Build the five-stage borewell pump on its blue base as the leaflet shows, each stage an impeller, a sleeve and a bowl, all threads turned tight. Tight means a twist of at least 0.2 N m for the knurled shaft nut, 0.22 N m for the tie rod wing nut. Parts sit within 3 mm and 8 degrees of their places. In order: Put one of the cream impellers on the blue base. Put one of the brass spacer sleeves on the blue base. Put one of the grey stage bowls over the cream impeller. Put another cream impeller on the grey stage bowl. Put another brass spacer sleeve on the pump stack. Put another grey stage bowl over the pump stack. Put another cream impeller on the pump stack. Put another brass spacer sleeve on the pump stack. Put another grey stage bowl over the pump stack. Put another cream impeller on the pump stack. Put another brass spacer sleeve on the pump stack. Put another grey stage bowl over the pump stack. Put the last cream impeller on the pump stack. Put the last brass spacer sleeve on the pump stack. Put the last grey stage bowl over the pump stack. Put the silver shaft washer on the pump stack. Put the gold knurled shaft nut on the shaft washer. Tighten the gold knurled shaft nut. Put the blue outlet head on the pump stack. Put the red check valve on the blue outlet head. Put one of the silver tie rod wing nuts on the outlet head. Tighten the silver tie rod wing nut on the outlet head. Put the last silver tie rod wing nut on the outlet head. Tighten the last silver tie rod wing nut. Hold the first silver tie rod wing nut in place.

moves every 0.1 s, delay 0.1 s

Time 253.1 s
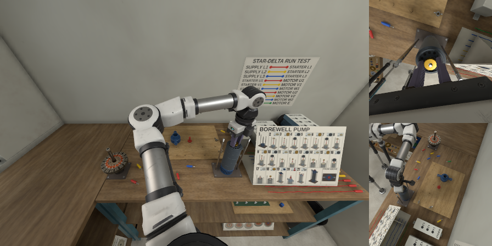C536 R554603349500600500591500540026e467554326

R500500500500559500500
R500500500500559501500e501504501
R501500500500559501500e501499500
R501500500500559501500
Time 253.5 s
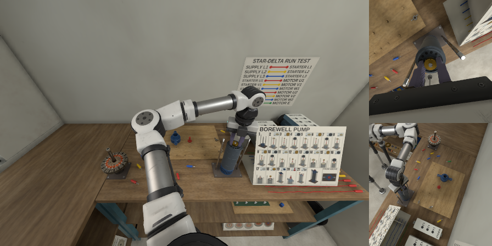C536 R554603349500600500592500461026e467558328

R501500500499559501500e500503501
R500500500499559501500e500497499
R500500500500559501500
R501500500500559500500
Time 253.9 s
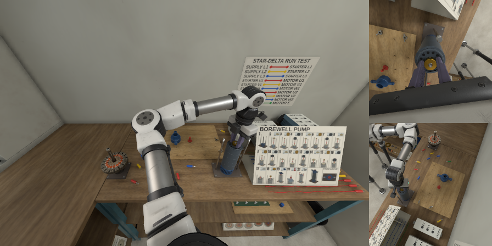C536 R554603349500600500534500406026e467558328

R501500500500559500500e501498500
R501500500500559501500
R501500500500559501500
R501500500499559501500e501499500
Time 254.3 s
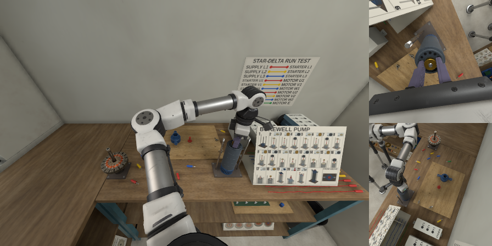C536 R554603350500600500455500411026e467558328

R501500500499559501500e499493498
R501500500499559501500
R500500500499559501500e500503501
R500500500499559501500e499498499
